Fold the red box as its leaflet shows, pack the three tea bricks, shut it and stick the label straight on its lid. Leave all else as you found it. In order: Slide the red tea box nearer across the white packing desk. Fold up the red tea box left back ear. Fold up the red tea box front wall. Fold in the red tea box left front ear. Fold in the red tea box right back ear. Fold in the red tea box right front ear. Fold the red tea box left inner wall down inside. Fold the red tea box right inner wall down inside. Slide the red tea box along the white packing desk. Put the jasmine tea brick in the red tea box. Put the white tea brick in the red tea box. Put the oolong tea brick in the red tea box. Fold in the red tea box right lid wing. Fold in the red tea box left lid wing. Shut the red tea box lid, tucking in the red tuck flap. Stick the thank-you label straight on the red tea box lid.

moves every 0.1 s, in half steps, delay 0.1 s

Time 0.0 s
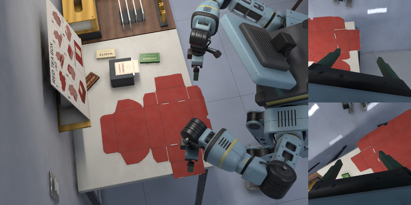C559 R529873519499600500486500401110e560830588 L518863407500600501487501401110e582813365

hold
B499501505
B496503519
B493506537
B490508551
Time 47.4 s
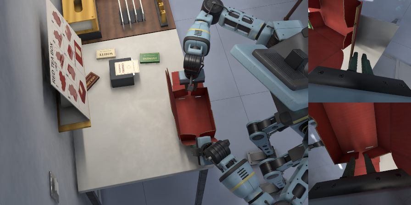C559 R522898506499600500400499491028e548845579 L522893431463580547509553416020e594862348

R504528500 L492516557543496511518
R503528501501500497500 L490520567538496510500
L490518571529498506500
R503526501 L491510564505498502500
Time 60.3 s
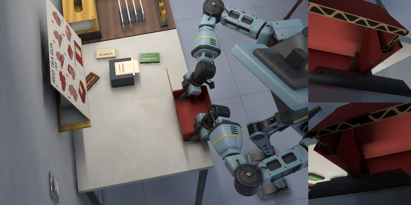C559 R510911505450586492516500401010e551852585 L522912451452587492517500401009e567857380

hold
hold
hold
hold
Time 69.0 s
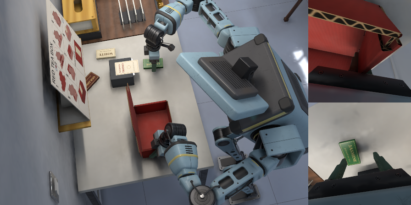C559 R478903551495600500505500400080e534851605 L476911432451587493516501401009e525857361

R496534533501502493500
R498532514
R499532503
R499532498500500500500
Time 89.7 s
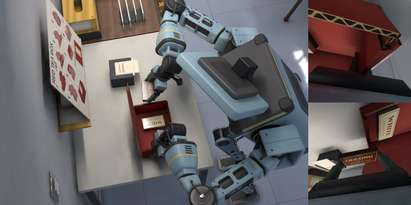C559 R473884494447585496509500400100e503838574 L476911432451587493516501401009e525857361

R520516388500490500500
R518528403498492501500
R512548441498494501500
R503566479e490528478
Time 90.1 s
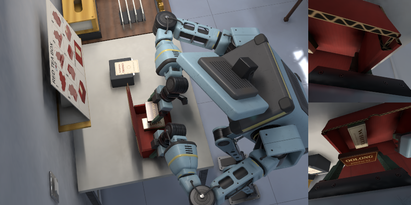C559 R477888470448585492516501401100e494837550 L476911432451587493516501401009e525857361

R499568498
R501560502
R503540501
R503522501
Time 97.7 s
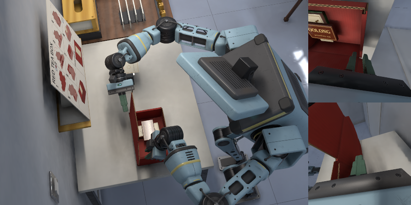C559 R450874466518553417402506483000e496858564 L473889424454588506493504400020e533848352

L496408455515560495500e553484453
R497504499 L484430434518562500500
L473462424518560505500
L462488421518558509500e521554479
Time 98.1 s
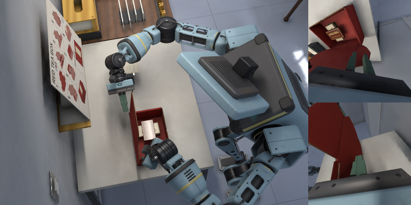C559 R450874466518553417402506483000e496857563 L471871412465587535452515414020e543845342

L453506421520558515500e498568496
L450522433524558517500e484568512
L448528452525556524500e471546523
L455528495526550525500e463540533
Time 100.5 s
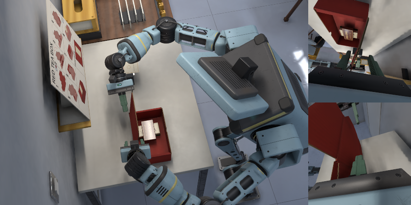C559 R450875466517553417402506483000e496858563 L461871430488567573401496487052e531864354

R476492525495506518520 L497502504500500500460
R470494552496504515500 L500500500500500500463
R470496572
R481504567
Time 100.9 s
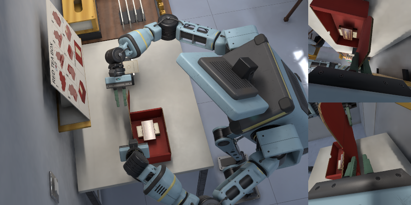C559 R446873472510553416401497486020e498858568 L460872431488567573401497487008e530863355

R494510547
R500508527
hold
hold
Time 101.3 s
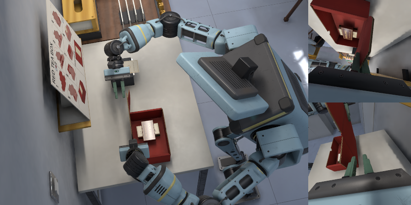C559 R444875484510553416401496486020e501859573 L460872431488567574401497487003e530863355

hold
R520500506500502500504
R540502510500502500524
R543502502500500500500
R536502483500498500513e509494514
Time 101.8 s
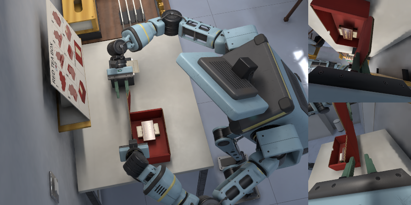C559 R448875485509553415401496487037e503860577 L460872431489567574401497488003e530863356

R527502463
R521502448
R515500439
R509500440500500500488
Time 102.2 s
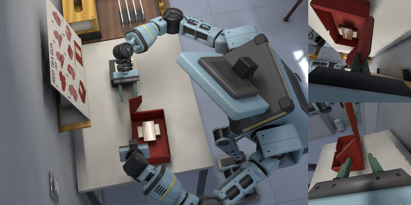C559 R454875478509553416401496487050e504859577 L460872430489567574401497488003e530863355

R503500450
R497500461500502500477
R491498477
R488498488500500500475
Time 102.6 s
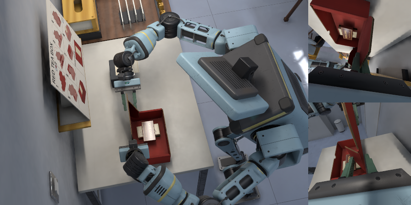C559 R455875468509553416401496487025e500859571 L460872430488567574401497487003e530863355

hold
hold
hold
hold
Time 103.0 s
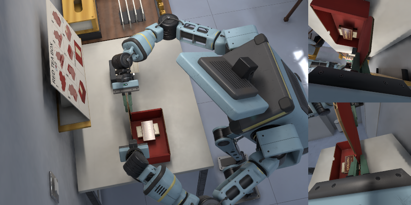C559 R453875466510553416401496486007e499858569 L460872430488567573401497487003e530863355

hold
L501500502500500500519
hold
R500500500
hold
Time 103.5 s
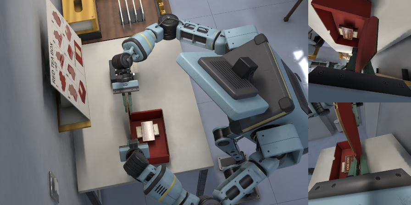C559 R453875466510553416401496486007e499858569 L460871431488567573401496487022e530863355

L504494476
L511480430
L516474395503498501500
L518478385509498500500
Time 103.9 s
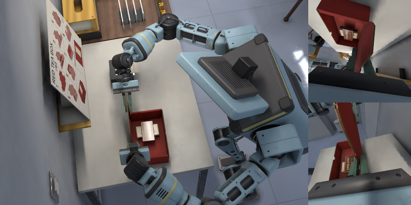C559 R453875466509553416401496487007e499858569 L461870424488567573401496487022e532863353

L506496402513500500500e534508468
L482512435517502503500e511510490
L464528484517502503500
L455540540514502502500
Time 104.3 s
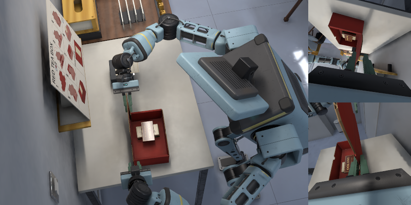C559 R453875466509553416401496487007e499859569 L461868403487559579401497486022e539864346

L478536561510500502503
L522528550
L541532549499500498520
L531532551
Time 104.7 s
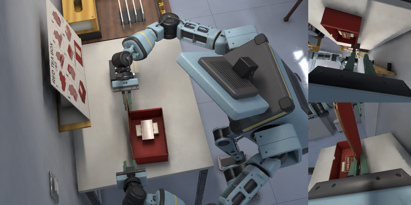C559 R453875468509554416401496487007e499859570 L458872409486552584401496486025e537869348

L514522553496500500511
L506506555496498502500e495500504
L502502559498498501497e487498511
L493500559e482498518
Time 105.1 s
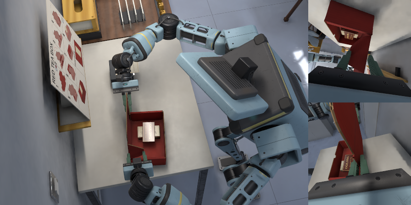C559 R453875467509553416401496487007e499859569 L463876420487553584401497487050e539872348

R508500498497500508500 L497500550500500509500
R524502491496496524500 L515500544499502525500
R540508492494492538500 L527508525495502540500
R543514497491494551500e530508548 L536514514491502551500
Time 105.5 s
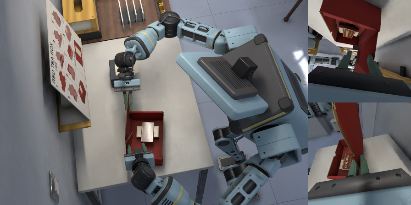C559 R454875468503553415401488489007e501858573 L464876429481553583402489485047e538873348

R545520501490494558500 L537518509490502558500
R543526502490494558500 L535520508491502560500
R538532502492496557500 L529526506490502558500
R535536503494498556500 L527528505491502555500
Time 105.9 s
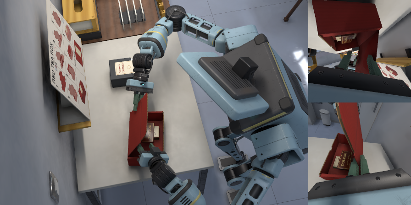C559 R461877468485546413412454490007e508860584 L471879430464547580412454487047e551879341

R528530502496496542500 L523520493494502543500e551512478
R515520499500496518500 L516506473497500521500
L508498452
L505496442
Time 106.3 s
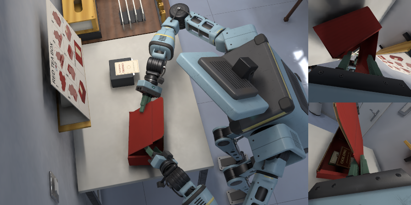C559 R467881468471533410434425493007e513863589 L477885429449536578433426490047e562882336

L499484447493498490513
L494462465481496474500
L487440491472492460500
L480430518467488454500
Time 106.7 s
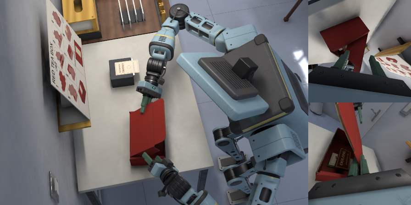C559 R468882468472534410434425492007e513863589 L477880418451545575428431494060e564876333

L479428543461484452500
L488436568458482454500
L499450585457480456500
L506466595457478456500
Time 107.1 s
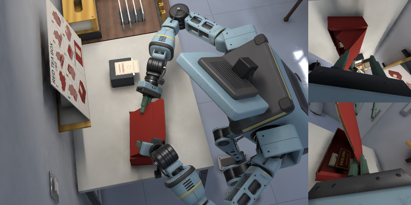C559 R468882468472534410434425492007e513863589 L473866427466578553408460501060e538858347

L515482600456478459500
L523496598455478462500e442410639
L524508582460480468500e465418626
L519514553468484475500e485438594
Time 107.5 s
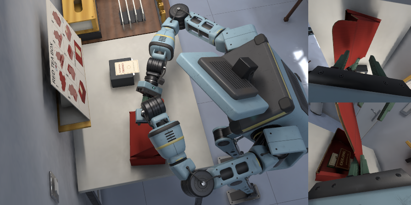C559 R468882468472534410434425492007e513863588 L476861448488598518401489494060e519838376

L511516528479490484500e495460560
L505508511490496494500e500480527
Le500498504
hold
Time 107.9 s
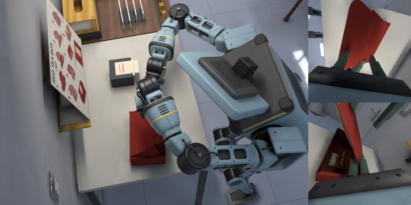C559 R468882468472534410434425492007e513863589 L479864456500600500401500486060e517828391

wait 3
L498500501
hold
hold
L504512494500512500500e502498490
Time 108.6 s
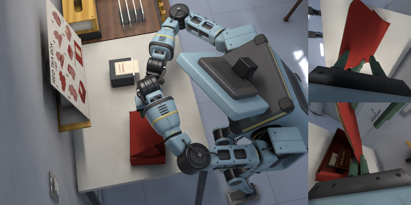C559 R468882468472534410434425492007e513864589 L479864456500600500401500486060e517828391

L508524489500524500504e506498480
L508532489500518500500e504502480
L509540496499506498503
L513546498500500487500
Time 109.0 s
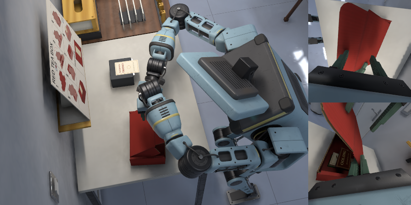C559 R468883468472535410434425491007e513864589 L481868454500600500400500498066e518828388

L513550498499500480500
L501544497500500496500
L489534496500500513496
L480526496498500510500
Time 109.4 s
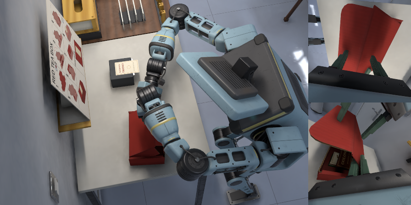C559 R468883468472535411435425491007e513863588 L482877454506600501400506498066e516834387

L477524498499500498494
L477520498500500491500
L479516499499500489500
L484512499
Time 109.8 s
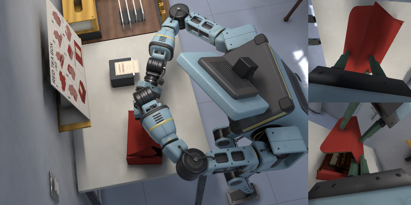C559 R467883468471535411434425492007e513863589 L478880454509600501400509498059e516836388

hold
hold
hold
hold
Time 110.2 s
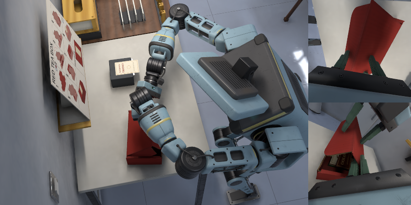C559 R467883468471535411434425492007e513863589 L477880454511599500401511499059e515837390

R505498497500498500500 L497508499500504504493
R505498497499498503500 L497510499499508507488
R505500497 L497510499499506512500
L498510501501502511492e504494489
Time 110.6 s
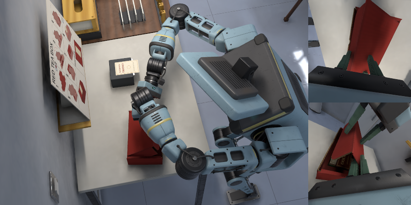C559 R467883468471535411435424491007e513864589 L477881454507600500400507502049e515837390

R500500500498498501500 L494510501501500511500
R497500499499500503500 L496508502500500509500
R499500498
hold
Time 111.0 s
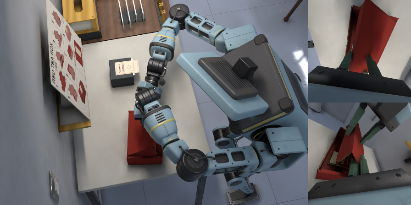C559 R467884468471534411437423491007e513864589 L477882454500600500400500503043e516836387

L498506501501500502500
hold
hold
R500500500499500498519
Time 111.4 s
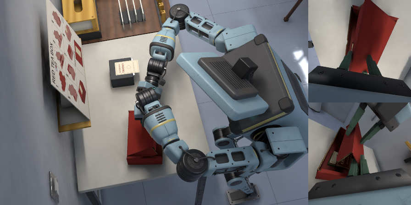C559 R467884468471534411437423491007e513864589 L477882454499600500400499503043e516836387

hold
hold
hold
R499500503
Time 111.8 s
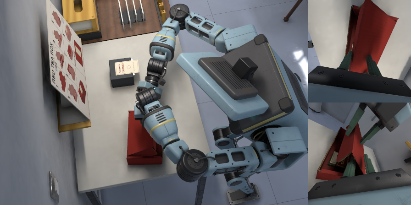C559 R468883468471534410437423492026e513864589 L477882454499600500400499503043e516836387

R501500524 L502510499500500504500
R501498548e534488535 L507514501500500509500
R506486564e545480543 L509518500499500512500
R508478567500500500538 L509520500500500513496
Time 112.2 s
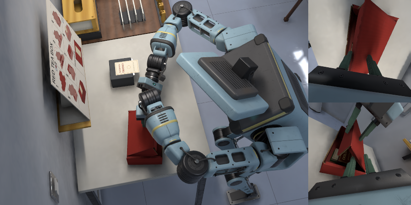C559 R468883476471534410436423492026e517863593 L477883454494600500400494503044e516835386

R506490573506502499500 L509522500502500517509
R501506580510508497500 L509524500501500520510
R496522593520518495500 L506526499501500520500
R492530604529524495500 L506524499501500520490
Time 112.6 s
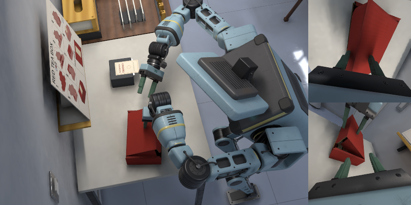C559 R469882493467539414435425491063e529860602 L479887454480598501402479502055e518836381

R491534611531528496500 L506532499499500521500
R488534614530530497500 L509542500500500518516
R488530614528532498500 L509542500
R488530614527532500500 L504532500499502498500
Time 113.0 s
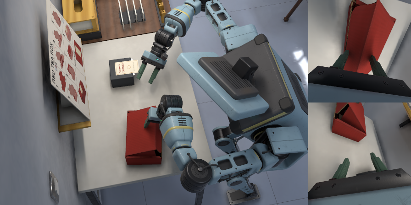C559 R468889518452557434431429489064e544857610 L481889454463593501407463502071e519836378

R490530613526532503500 L502526499
R492526608523532502500 L504526500500500487500
R494514567514520502500 L513534498500500462500
L521544499497500439500e483530526
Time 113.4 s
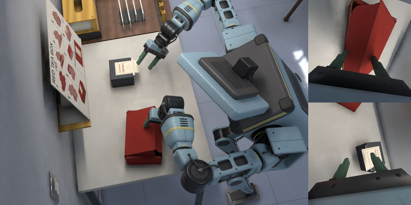C559 R467894542438566458430429493064e558854614 L481889454464593502407464502073e519836377

Re498502501 L521558499497502448500e484530521
L521572499
R497502499 L497502499500500500500
hold
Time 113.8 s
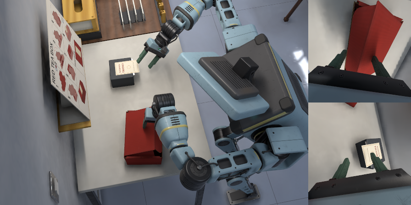C559 R467894542437566459430429493064e560854614 L481888454477597501403477502074e518836380

L496506500502500490505
hold
hold
R500498496498498501500
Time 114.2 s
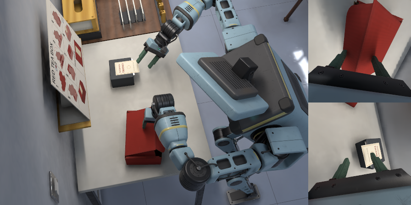C559 R466894542437566459430429493064e560854614 L480889454479598502402478502075e518837379

R506492471492490502500
R513486440484482503500 L500500500
R512484414480478505500
R508484396477476509500
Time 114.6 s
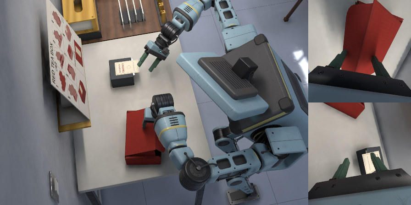C559 R468892533440561448432427492064e559854614 L480889454479598502402479502075e518837380

R506486388476476509500
R507486390476476509500
R507484390477478511500
R507482390477480511500e431522471
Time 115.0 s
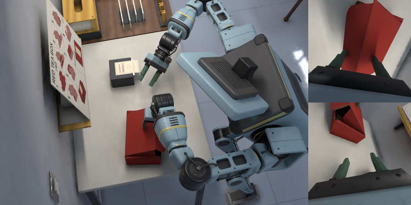C559 R469889509447546429439421494064e546858611 L481888454479598502402479502075e518837380

R508480392476480514500e430524465
R508482401476482514500
R506490439484488508500
R502496481
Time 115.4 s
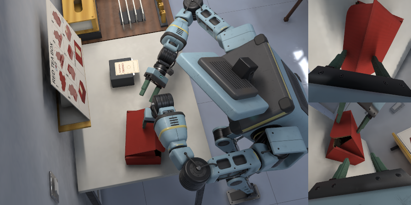C559 R471885486455528415447415500064e531864603 L481889454479598502402479502075e518837380

hold
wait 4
R498502501
hold
hold
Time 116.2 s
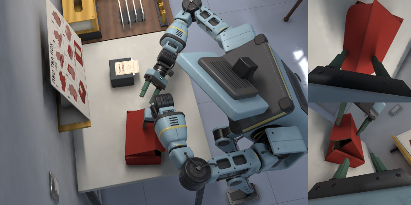C559 R471885486455527415448415500064e529865602 L481888454479598502402479502075e518837380

hold
L496492500497498490496
L492484502497496484487
L489488501499498494500
L487494500501500506490
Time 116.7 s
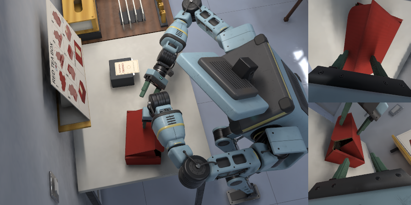C559 R471885486455527415448415500064e529865602 L480887454486599500401486501063e517836382

L487500500500500513500
L488504499500500513500
L493504499500500509500
hold
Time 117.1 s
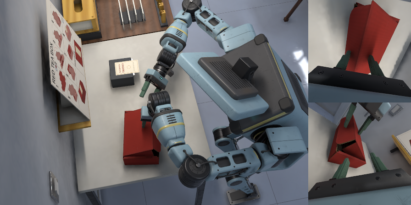C559 R471885486455527415448415500064e529865602 L477886454479598500402479501053e518836382

hold
R499500494499496503500
R497498488498492505500
R496498487497490508500
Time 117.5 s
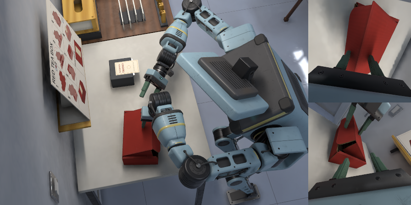C559 R471885485456526414448414500064e529865602 L477886454477597500403477501053e518836381

R497498488497488508500
R497498488496490506500
R495496485495492507500
R497498484496490506500
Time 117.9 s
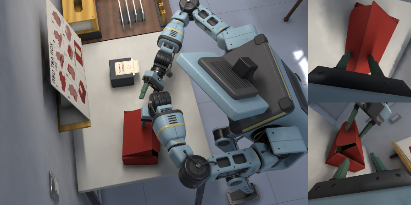C559 R470884483462522410453412498064e526861600 L477886454477597500403477501053e518836381

R495498489496490506500
R495496494496490506500
R497500493498490505500
R497500488499490507500
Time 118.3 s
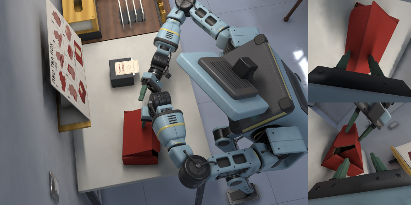C559 R469883480468517407458409498064e520850596 L477886454477597500403477501053e518836381

R497500488497490508500
R497502490498490505500
R497512495499494503500
R499522498 L498500501499500498496
